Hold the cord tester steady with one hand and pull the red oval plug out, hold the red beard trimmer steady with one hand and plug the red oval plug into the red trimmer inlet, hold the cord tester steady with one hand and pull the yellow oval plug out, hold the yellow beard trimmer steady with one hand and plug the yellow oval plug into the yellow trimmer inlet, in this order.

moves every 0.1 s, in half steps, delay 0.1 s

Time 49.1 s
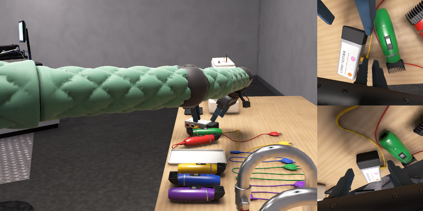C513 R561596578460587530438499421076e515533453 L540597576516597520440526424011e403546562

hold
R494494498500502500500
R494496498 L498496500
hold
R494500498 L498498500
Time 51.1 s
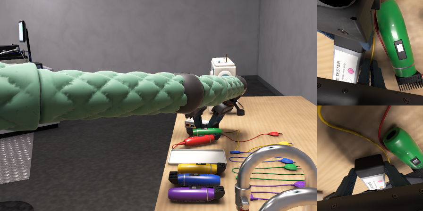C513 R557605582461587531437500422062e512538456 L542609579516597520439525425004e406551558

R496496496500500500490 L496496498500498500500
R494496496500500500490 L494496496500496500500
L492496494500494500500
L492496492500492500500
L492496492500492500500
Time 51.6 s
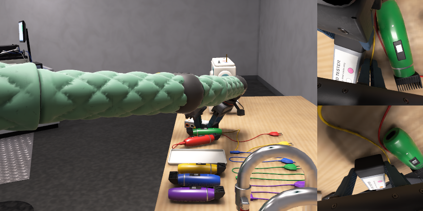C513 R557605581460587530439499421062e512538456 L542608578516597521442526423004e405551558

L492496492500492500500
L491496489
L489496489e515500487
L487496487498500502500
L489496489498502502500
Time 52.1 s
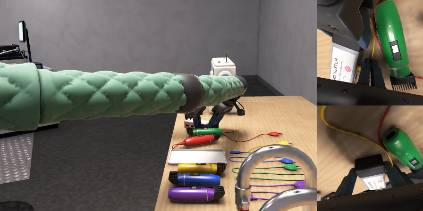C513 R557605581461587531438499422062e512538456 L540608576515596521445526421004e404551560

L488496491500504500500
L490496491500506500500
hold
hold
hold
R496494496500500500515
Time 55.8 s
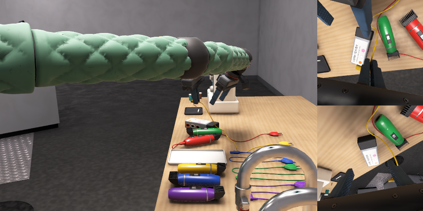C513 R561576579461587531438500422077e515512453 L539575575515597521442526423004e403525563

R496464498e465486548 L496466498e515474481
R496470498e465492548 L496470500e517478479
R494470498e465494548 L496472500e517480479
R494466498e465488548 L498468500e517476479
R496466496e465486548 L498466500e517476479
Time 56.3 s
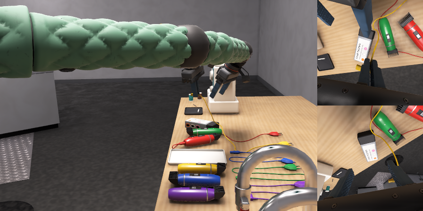C513 R560568579461587531438500422077e515504452 L539567575515597521442526423004e402516563

R496468496500500498500e465488548 L496470498e519480479
R494466496e465486550 L496466498e517474481
R494460498e463482552 L496460500e519470481
R494460498e463482552 L496460500e519470481
R494462498e463482552 L496464500e519472479
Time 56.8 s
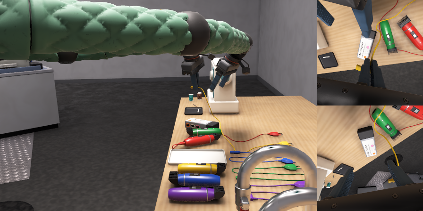C513 R561559579461587531438500422077e515496452 L539558575515597521442526423004e402508563

R496464496e463480552 L498464500e519470479
R496468496e463482554 L498468498e519472479
R494476498e461492554 L496476498e519480479
R494488498 L496490500e517492479
Le519502479
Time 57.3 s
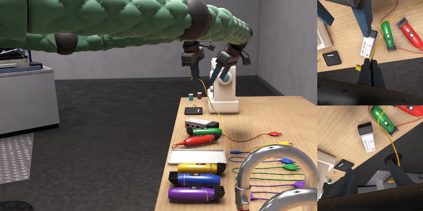C513 R561552579461587531438500422077e515488452 L539551575515597521442526423004e402501563

hold
hold
hold
hold
hold
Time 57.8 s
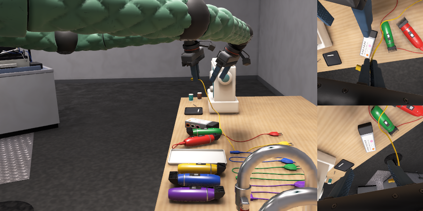C513 R561552579461587531438500422077e515489452 L539552575515597521442526423004e402501563

R489500473500498500500
R485506447500494500479
R486512421500490498500
R481516411500488500500 L500498496500502498500
R477520401500486500500 L513510489500506498500
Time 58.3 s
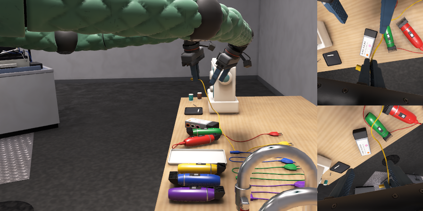C513 R558555566460587529442500419056e525489432 L539552575515597521442526423004e402501563

R475522402500486500500 L529528478500510498500
R478526399500486500500 L548546467500516496500
R477528401498484500500e515516439 L560556457500520494500
R478532399498484500500 L563562447500522494500
R477534401500486502500 L555558439500524496500
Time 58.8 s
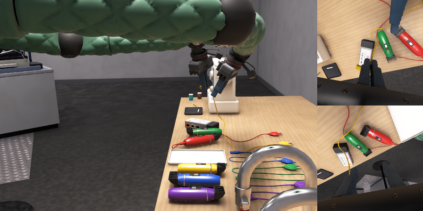C513 R553563539457587523454501411056e533491405 L551564567521596518432527431004e413507550

R477536401500486502500 L534544422500526498500
R475538401498484500500 L509534404498526502500e535520446
R477538407498484500500 L483520401496524506500
R477542409500486502500 L467512400496524508500
R479546407500486502500 L453518403496524506500
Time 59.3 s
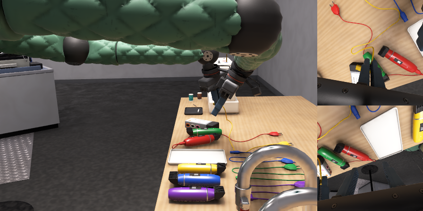C513 R547574512454587517466501406056e535496382 L556575543522597511418525449004e415513545

R481546409500486500500e497520454 L443522411496522504500
R481550407500486500500e496518456 L434526418496522502500
R479550411500486502500e494524460 L430528422496522500500
R479550415498486502500e492524462 L428530426496522498500
R482546423498488500500e494520472 L428530426496522500500
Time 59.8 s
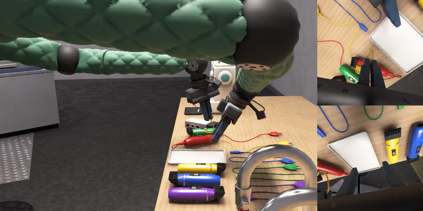C513 R542589487452587511479501402056e533499364 L540582519523597504408523468004e403524553

R485538439500490500500e495518480 L426532426498522500500e469534510
R490524457500494500500 L426532424498522498500e471532508
R495510480 L430530428498522498500
R496502494500498500500 L426532426498522500500
L426530424498522500500
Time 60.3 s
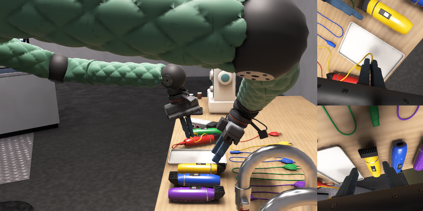C513 R540597474451587508485501401056e532500358 L520592498525597498404524487004e393532558

L428528426498522498500
L430530428496522498500
L434526432498520498500e484526497
L447520447498516500500e492516496
L464512464498510500500
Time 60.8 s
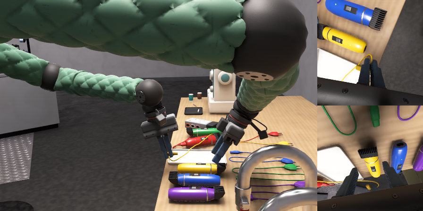C513 R540597474451587508486501401056e532500358 L502600479526596492404526506004e386539559

L481506483500506500500
L492500494
hold
hold
hold
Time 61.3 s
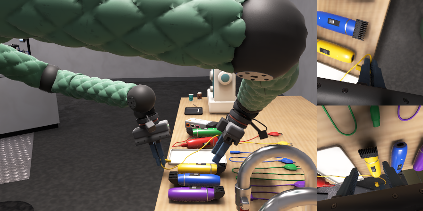C513 R540597475451587508486501401056e532500358 L498602476525596490404526510004e386540559

hold
hold
R488510495 L500504496
R480526493 L502512494
R476534495 L504518492
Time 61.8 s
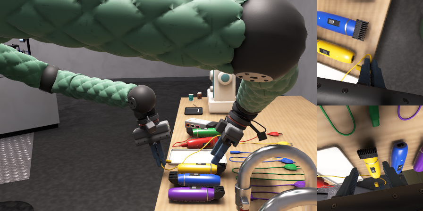C513 R538600474451587508486501401056e532501357 L499603475525596490404526510004e386541558

R476534501 L505520490498500500500
R478532503 L504516492
R482524501 L506508496
R488512499 L508502496
R494502500 L508498496
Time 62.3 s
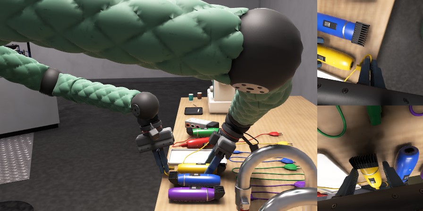C513 R533608474451587508486501401056e531505359 L501607473525596489404526509004e388543556

R496498500
hold
R498496500498500500460
R498496500498500500460 L498496500500502500500
R498496500500500500460
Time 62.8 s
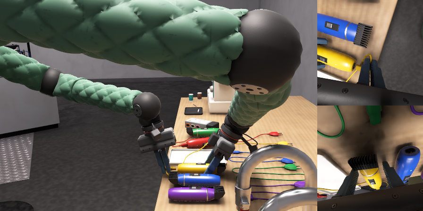C513 R533608474451587507486500401050e531505359 L502607473525596489404526510004e388543555

R498496498500500500460
R498496498500500500490
R496496500500500500490
R496496500500500500490
R498496500
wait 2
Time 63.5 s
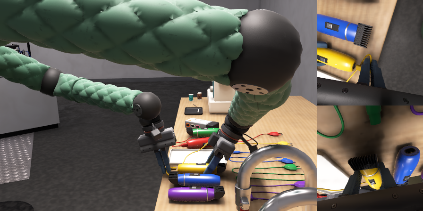C513 R533608474450587507486500401039e531505359 L502607473525596489404526510004e388543555

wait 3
L500498500502498500500
L502498498504498498500
L504498498
L502498500
L504496500
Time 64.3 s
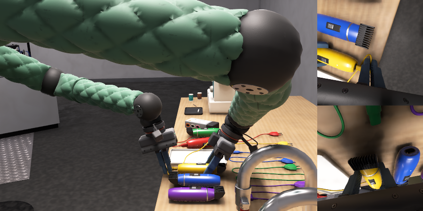C513 R533608474450587507486500401039e531505359 L503607473525596491404526510004e389543555

L504496498
L506496498500502500500
L508498500500504500500
hold
hold
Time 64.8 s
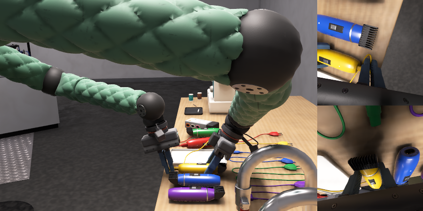C513 R534608474451587507485500401039e531505359 L505607473524597491404525511004e391542554

L502496500
hold
hold
L510498503500504498500
L518498503500508498500
L520496503500508498500
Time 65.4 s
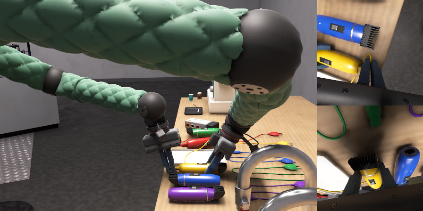C513 R534608474452587508484500401039e531505359 L507608473524597490404525514004e392541553

L520496503500506496500
L516496503
hold
L500494500500496496500
L492494498502490496500
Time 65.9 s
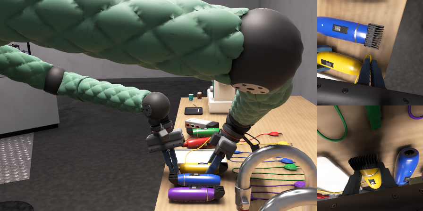C513 R534608474452587508485500401039e531505359 L508607473523597490404525515004e393541553

L488496495502490498500
L488496495500492498500
L494496498
L498496498500500500500
hold
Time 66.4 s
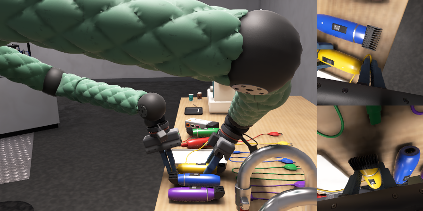C513 R533608474450586507486500401039e531505359 L507607473525596492404526510004e392542553

L498496500
hold
hold
R498496500500500498516 L498496500500500500510
L498496498500500500507
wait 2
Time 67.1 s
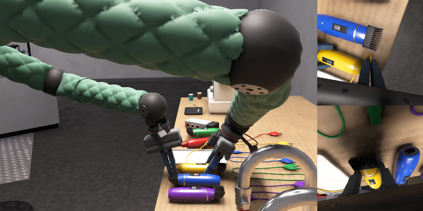C513 R533608474451587507486500401053e531505359 L507607472525596492404526510014e392542553

R498494500 L496496502
R508476498 L494488502
R522454501 L492478502
R531440518506498494500 L490468501
R532434542511494489492e508482529 L488462503
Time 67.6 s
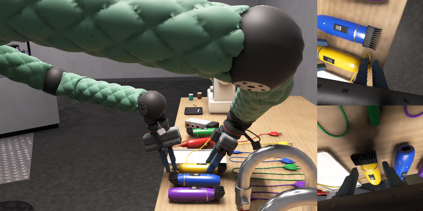C513 R537602475451587507486501401055e532502358 L506604473525596492404526510011e391541554

R526444570515492481500e510484545 L486454503
R519460593519490475500e509496561 L482448505
R516472603522488473500e506504566 L478446505
R516480607524488473500e506508574 L474448503
R516492605524488471500 L474448501
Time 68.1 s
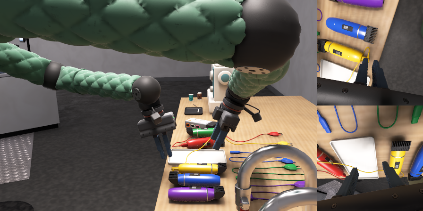C513 R544591497468593519497519402047e534499371 L501592474525596492404526510011e390535559

R516500603522488471500 L476452501
R516508601520490471500 L476460501e499482510
R515514593518490473500 L480470499e500486508
R510512573515492479500 L486476499
R505508550511494485500 L488482501
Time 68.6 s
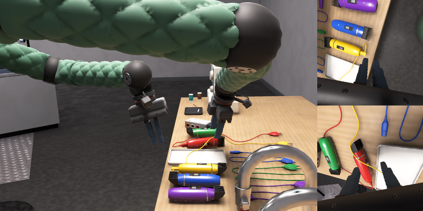C513 R549593524489593534515535408047e533502387 L496582474525596492404526510011e388531563

R503504524
L496494498
hold
hold
hold
